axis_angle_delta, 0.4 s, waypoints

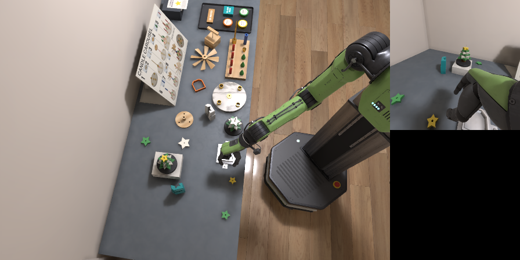R 554 -212 900, 30 35 -89, 75 -66 -1, 24, tips 15 20 124, 15 74 125, 7 43 74, -10 41 66. Base. Camera 825 14 2164, -18 -33 -93, -83 56 -4

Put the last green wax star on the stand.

position: 10.7 12.2 -3.1; rotation: -0.01 -0.03 1.00 15.3; gripper: 2.4; thumb: 0.0 0.1 0.0; middle: 0.0 0.0 0.0; ring: 0.0 0.0 0.0
base: 0.0 0.0 0.0
